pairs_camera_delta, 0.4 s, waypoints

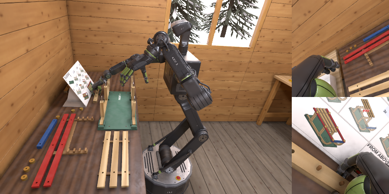R -462 -28 1667, -7 87 49, -99 0 -14, 28, tips 15 26 124, 23 69 125, 6 68 125, -10 40 62, -21 40 56. L -53 -73 834, -8 87 48, 96 -6 27, 96, tips 15 12 123, 21 -106 124, 4 -106 125, -13 -107 122, -28 -104 102. Base. Camera 831, 7 -87 -48

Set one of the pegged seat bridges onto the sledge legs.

R: position x=+0 y=-5 z=-2 rotation rx=-0.5 ry=+0.0 rz=+0.1 grip=-14 thumb thumb_x=+1 thumb_y=+11 thumb_z=-3 index index_x=-1 index_y=-4 index_z=-1 middle middle_x=+0 middle_y=-6 middle_z=-2 ring ring_x=+0 ring_y=+1 ring_z=-4 little little_x=+0 little_y=+0 little_z=-3 | L: position x=+1 y=+0 z=+0 rotation rx=-0.3 ry=+0.5 rz=+0.3 | base forward=+0 left=+0 turn_left=+0.0
